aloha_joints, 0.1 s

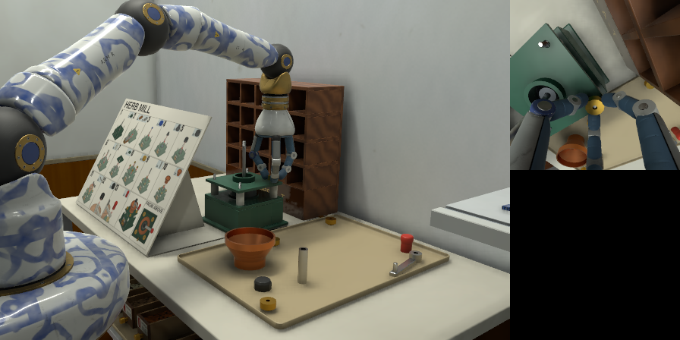R joints -32 56 -35 58 29 74 64, 640 160 941, 0 -1 -100, 46 -89 1, 22, tips 0 -19 146, 16 10 146, -17 9 146. Torso joints 526. Base. Camera -52 -717 1219, 57 79 -23, 81 -59 1
[-0.555, 0.973, -0.616, 1.013, 0.510, 1.297, 1.111, 0.15, 0.000, -0.019, 0.146, 0.016, 0.010, 0.146, -0.017, 0.009, 0.146, 0.526, 0.000, 0.000, 0.000]

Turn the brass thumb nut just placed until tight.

[-0.524, 0.958, -0.557, 1.011, 0.468, 1.292, 0.865, 0.17, 0.000, -0.020, 0.146, 0.018, 0.010, 0.146, -0.017, 0.010, 0.146, 0.526, 0.000, 0.000, 0.000]
